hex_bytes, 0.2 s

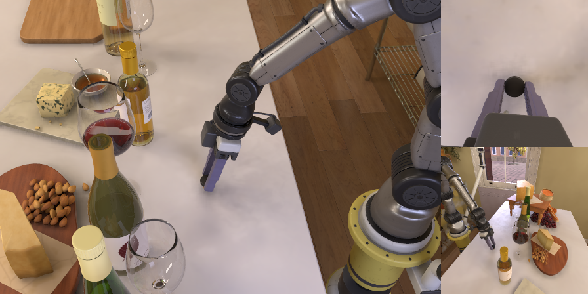R -4 723 606, -25 97 -3, -11 0 99, 27. Camera 754, 2 72 69, 100 -3 0

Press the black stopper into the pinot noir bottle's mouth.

80B8007D2800800800FEA
